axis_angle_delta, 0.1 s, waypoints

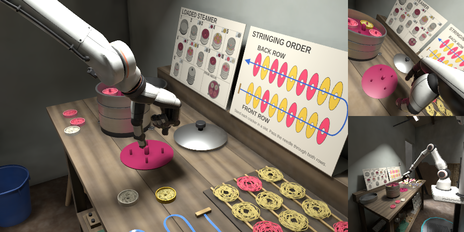R 604 -228 125, 1 1 -100, 100 9 1, 43, tips 21 22 177, 21 111 178, 9 61 105, -14 57 94, -30 55 84. Base. Camera 97 -898 613, 59 67 -45, 75 -66 -1

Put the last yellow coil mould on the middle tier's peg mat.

position: -3.0 -6.2 -3.3; rotation: -0.17 0.11 -0.98 2.7; gripper: 4.4; thumb: 0.0 0.0 0.0; index: 0.0 0.0 0.0; middle: 0.0 0.0 -0.1; ring: 0.0 0.0 0.0; little: 0.0 0.0 0.0
base: -0.1 -0.1 0.0
